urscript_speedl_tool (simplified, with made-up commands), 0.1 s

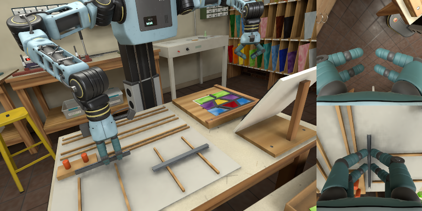R -176 329 384, 0 100 -1, 40 -1 -92, 1, tips 19 -9 130, 19 9 131, -19 9 131, -19 -9 131. L 426 231 882, 0 100 0, -94 0 35, 20, tips 19 18 109, 19 -18 109, -19 -18 109, -19 18 109. Base. Camera 1211, -6 43 90, 99 13 0

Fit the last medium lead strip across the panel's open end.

right: speedl(in_tool([0.186, 0.044, -0.011, -0.86, -0.01, 0.03]), a=5)
right: rq_move(255)
right: set_thumb([0.000, 0.000, 0.000])
right: set_index([0.000, 0.000, 0.000])
right: set_middle([0.000, 0.000, 0.000])
right: set_ring([0.000, 0.000, 0.000])
left: speedl(in_tool([0.000, 0.000, 0.000, 0.00, 0.00, 0.00]), a=5)
left: rq_move(210)
left: set_thumb([0.000, 0.000, 0.000])
left: set_index([0.000, 0.000, 0.000])
left: set_middle([0.000, 0.000, 0.000])
left: set_ring([0.000, 0.000, 0.000])
set_base([0.000, 0.000, 0.00])
